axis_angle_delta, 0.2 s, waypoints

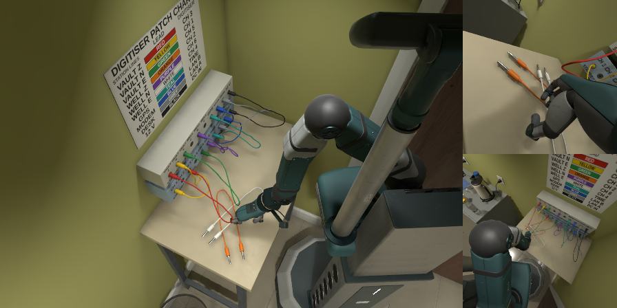R 71 427 870, 8 1 -100, -5 100 0, 22, tips 17 21 107, 17 73 108, 6 43 74. Base. Camera -418 452 2004, 57 2 -82, -3 -100 -4

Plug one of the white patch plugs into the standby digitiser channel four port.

position: -0.1 1.5 -0.1; rotation: -0.03 0.00 1.00 0.5; gripper: 2.2; thumb: 0.0 0.0 0.0; middle: 0.0 0.0 0.0
base: 0.0 0.0 0.0
